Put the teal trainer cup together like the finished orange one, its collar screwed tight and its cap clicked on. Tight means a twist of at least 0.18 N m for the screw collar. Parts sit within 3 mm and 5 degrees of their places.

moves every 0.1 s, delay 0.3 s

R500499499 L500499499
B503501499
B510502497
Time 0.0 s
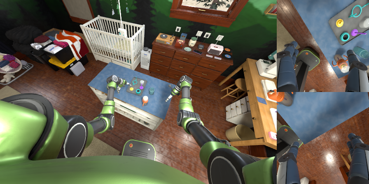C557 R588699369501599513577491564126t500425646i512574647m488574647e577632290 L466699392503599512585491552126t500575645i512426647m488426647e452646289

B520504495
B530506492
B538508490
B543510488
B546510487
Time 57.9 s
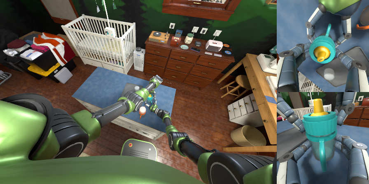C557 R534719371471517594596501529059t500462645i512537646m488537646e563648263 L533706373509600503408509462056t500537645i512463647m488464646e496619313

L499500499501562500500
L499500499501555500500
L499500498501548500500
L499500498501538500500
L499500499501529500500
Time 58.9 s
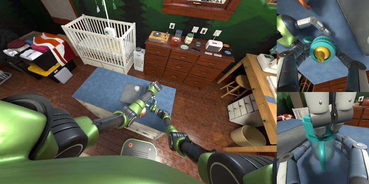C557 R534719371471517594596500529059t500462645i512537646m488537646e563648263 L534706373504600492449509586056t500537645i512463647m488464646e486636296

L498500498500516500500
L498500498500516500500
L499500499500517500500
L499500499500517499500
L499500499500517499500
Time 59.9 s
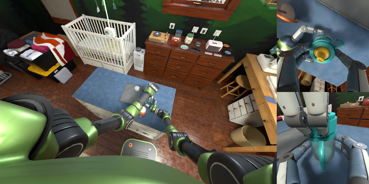C557 R534719371471517594596500529059t500461645i512537646m488537646e563648263 L534706373500600491495509599056t500537645i512463647m488464646e482640292

L499500498500517500500
L498500498500517500500
L498500499500517500500
L498500499500516500500
L498500499500515500500
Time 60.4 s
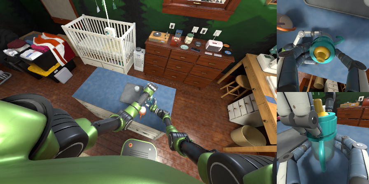C557 R534719371471517594596500529059t500461645i512537646m488537646e563648263 L534706373498600491518509598056t500537645i512463647m488464646e480641291

L498500499500511500500
hold
hold
hold
hold
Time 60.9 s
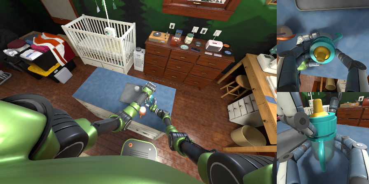C557 R534719371471517594596500529059t500461645i512537646m488537646e563648263 L534706373496600492537509592056t500537645i512463647m488464646e478641291

L498500499500501500500t500487498i500511498m500510498
L498500499500502500500t500501500i500501500m500501500
L498500499500503500500t500501500i500498500m500499500
Lt500502500i500497500m500497500
L499500499500493500500t500502500i500496500m500496500
L499500499500483500500t500507500i500492500m500491500
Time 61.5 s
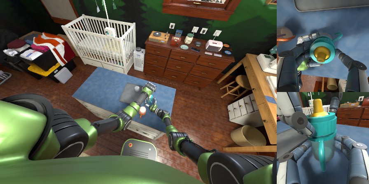C557 R534719371471517594596500529059t500461645i512537646m488537646e563648263 L534706373496600492540509591059t500539645i512463647m488464646e478642291

L499499499500472500500t500509500m500491500
L499499499500463500500t500507500m500494500
L499499500500454500500t500502500
L499499500501446500500
L499499499501439500500
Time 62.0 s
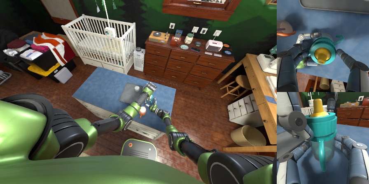C557 R534719371471517594596500529059t500461645i512537646m488537646e563648263 L533706373497600491526509596072t500545645i512456647m488456646e479641291

L498499499501434500500
L499498499500432500500
L499498500500431501500
L499498499500431501500
L499499499500431501500
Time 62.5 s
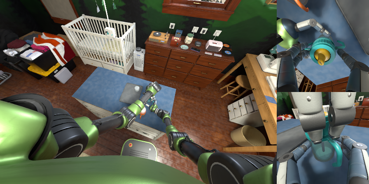C557 R534719371471517594596500529059t500461645i512537646m488537646e563648263 L533706372505600492451510586077t500548645i512454647m488454646e485637295

L498500498500431501500
L499499499499431500500
L498498499499431500500
L498498499499431500500
L498498498499431500500
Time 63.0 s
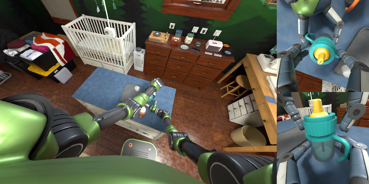C557 R534719371471517594596500529059t500461645i512537646m488537646e563648263 L533706372510600500401510504077t500548645i512454647m488454646e493626306

L498498498499431500500
L499498498499431500500
L499498498499432500500
L499499498499434499500
L498499498500437499500
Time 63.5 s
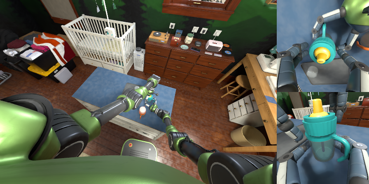C557 R534719371471517594596500529059t500461645i512537646m488537646e563648263 L533706372504600508452509413077t500548645i512454647m488454646e494617316

L499499498500444499500
L499499498500452499500
L499499499499462499500
L500499499500472499500
L500499499500483499500
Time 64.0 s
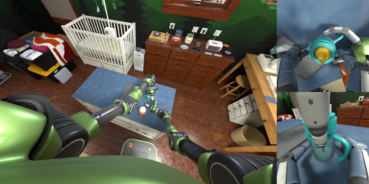C557 R534719371471517594596500529059t500461645i512537646m488537646e563648263 L533706372496600508540509409077t500548645i512454647m488454646e487625312

hold
hold
hold
hold
hold
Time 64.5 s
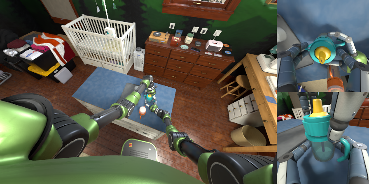C557 R534719371471517594596500529059t500461645i512537646m488537646e563648263 L533706372495600506567508426077t500548645i512454647m488454646e483630308

hold
L498499499
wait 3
L500500499500501501500t500495500i500504500m500504500
L501500500500502501500t500487500i500512500m500512500
L501500500500503501500t500487500i500512500m500512500
L500499499500504500500t500496500i500503500m500503500
L499499499500507500500t500489498i500506499m500506499
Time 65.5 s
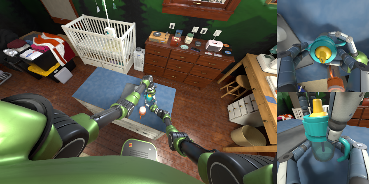C557 R534719371471517594596500529059t500461645i512537646m488537646e563648263 L533706372494600506567508426075t500547645i512454647m488454646e482630308

L499499499500512500500t500478495i500515497m500514497
L499499499500519500500t500470492i500522496m500521496
L499498500500526500500t500472492i500521496
L499498499500534500500t500469491i500525494m500524495
L499498499500540500500t500470491m500523495
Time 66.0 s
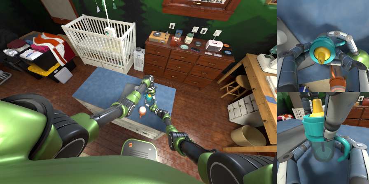C557 R534719371471517594596500529059t500461645i512537646m488537646e563648263 L533707372494600507561509421057t500538645i512463646m488464646e484629309

L499499499500544500500t500471492i500524495m500522495
L499498499500544500500t500472492i500523495
L499498499500541500500t500472493m500521496
L499498499500536500500i500522496
L499498498500529501500t500473493
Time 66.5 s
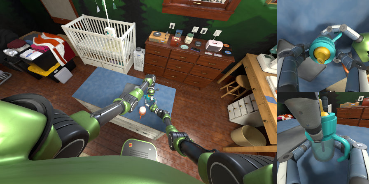C557 R534719371471517594596500529059t500461645i512537646m488537646e563648263 L533707372498600509516509402056t500537644i512463646m488464646e488622314

L499498498500521501500
L499498498500513501500
hold
hold
hold
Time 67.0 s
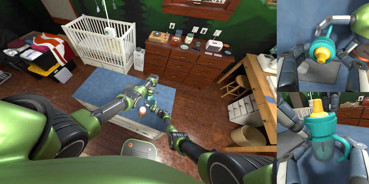C557 R534719371471517594596501529059t500461645i512537646m488537646e563648263 L533707372502600508470509405056t500537644i512463646m488464646e494616317

hold
L499498499500501500500t500486498i500511499m500510499
L499498499500502500500t500499500i500501500m500501500
L499498498500503500500t500501500i500499500m500499500
L499499498500501500500t500502500i500497500m500497500
Rt500530493i500474492m500474494 L499499498500493499500t500503500i500496500m500496500
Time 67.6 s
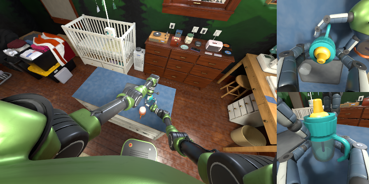C557 R534719371471517594596501529059t500461645i512537646m488537646e563648263 L533707373503600508462508408057t500538645i512463647m488464646e494615318

L499499498500483499500t500507500i500492500m500491500
L499499498500472499500t500508500
L499499498500463500500
L499499498500453500500t500502501
L500499499500445499500
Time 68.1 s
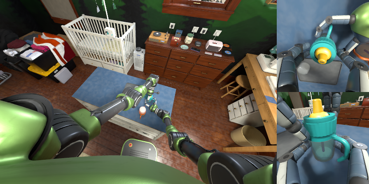C557 R534719371471517594596500529059t500461645i512537646m488537646e563648263 L533707373502600508471509405069t500544645i512457647m488458646e494615318

L500499499500438499500
L500499499500434499500
L499499499500431499500
L499499498500430499500
L500499498500430499500
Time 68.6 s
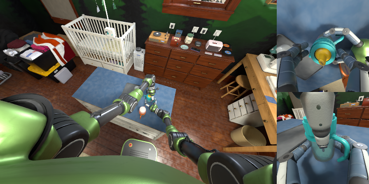C557 R534719371471517594596500529059t500461645i512537646m488537646e563648263 L534707373496600508543509410076t500548646i512454647m488454646e487624313

L500498500500431499500
Rt500531491i500475495m500475495 L502498505502432499500
L502499509503434500500
L502501509503440500500t500505500
R497506488500503498500 L500502508503447501500t500510500
